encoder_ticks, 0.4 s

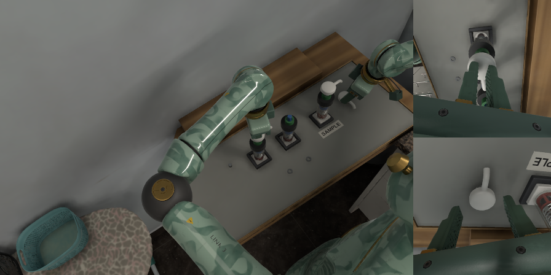R joints 97 62 -115 112 87 -62 54, 469 -295 74, 29 11 -95, -34 94 0, 58. L joints 102 19 -96 91 129 -103 -5, 471 48 200, 1 0 -100, 94 -34 1, 12. Torso joints 379. Base. Camera 113 248 978, 48 -9 -87, -50 -84 -19
3156,2756,737,3323,3039,1340,2658,58,3214,2259,952,3087,3513,871,1988,12,379,0,0,2048

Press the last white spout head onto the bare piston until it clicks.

3153,2748,738,3313,3043,1342,2655,58,3194,2258,947,3083,3495,881,1980,12,378,0,0,2048
